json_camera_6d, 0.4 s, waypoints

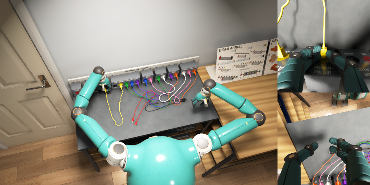R 405 81 1417, -3 53 85, -99 8 -9, 27, tips 0 -22 145, 12 22 147, -12 22 147. L -249 -24 1552, 3 46 88, -98 18 -6, 9, tips 0 13 145, 12 -13 146, -12 -13 146. Base. Camera 1384, 2 -53 -85
{"right": {"position": [0.405, 0.081, 1.417], "rotation": [0.112, 0.843, -0.526, -0.993, 0.077, -0.088], "gripper": 0.027, "thumb": [0.000, -0.022, 0.145], "index": [0.012, 0.022, 0.147], "middle": [-0.012, 0.022, 0.147]}, "left": {"position": [-0.249, -0.024, 1.552], "rotation": [0.182, 0.868, -0.463, -0.983, 0.177, -0.055], "gripper": 0.009, "thumb": [0.000, 0.013, 0.145], "index": [0.012, -0.013, 0.146], "middle": [-0.012, -0.013, 0.146]}, "base": [0.000, 0.000, 0.000]}

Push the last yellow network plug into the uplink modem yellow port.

{"right": {"position": [0.405, 0.081, 1.418], "rotation": [0.112, 0.843, -0.527, -0.993, 0.077, -0.088], "gripper": 0.027, "thumb": [0.000, -0.023, 0.145], "index": [0.012, 0.021, 0.147], "middle": [-0.012, 0.022, 0.147]}, "left": {"position": [-0.251, -0.030, 1.555], "rotation": [0.183, 0.871, -0.455, -0.983, 0.178, -0.054], "gripper": 0.000, "thumb": [0.000, -0.010, 0.132], "index": [0.012, 0.008, 0.136], "middle": [-0.012, 0.007, 0.137]}, "base": [0.000, 0.000, 0.000]}
